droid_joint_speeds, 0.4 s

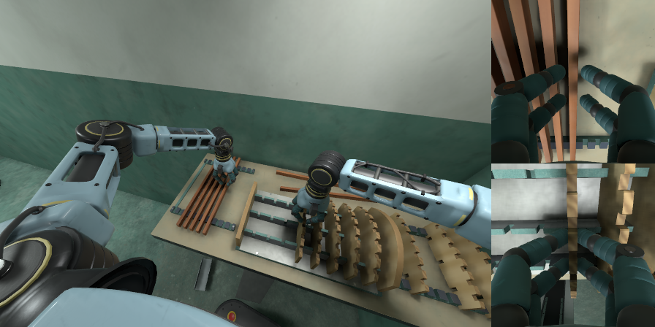R joints 92 21 -103 96 90 -78 157, 447 -34 122, 0 -2 -100, 13 -99 2, 2, tips 19 -10 130, 19 9 130, -19 9 130, -19 -9 130. L joints 89 51 -111 85 -88 68 -50, 517 303 59, 0 -1 -100, 13 -99 1, 15, tips 19 15 131, 19 -16 131, -19 -16 131, -19 16 131. Torso joints 757. Base. Camera 129 35 620, 65 29 -70, 41 -91 0

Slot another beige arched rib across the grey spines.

[-0.05, -0.01, -0.02, -0.03, -0.04, 0.03, -0.01, 1.00, 0.000, 0.000, 0.000, 0.000, 0.000, 0.000, 0.000, 0.000, 0.000, 0.000, 0.000, 0.000, 0.00, 0.00, 0.00, 0.00, 0.00, 0.00, 0.00, 0.87, 0.000, 0.000, 0.000, 0.000, 0.000, 0.000, 0.000, 0.000, 0.000, 0.000, 0.000, 0.000, 0.000, 0.000, 0.000, 0.000]
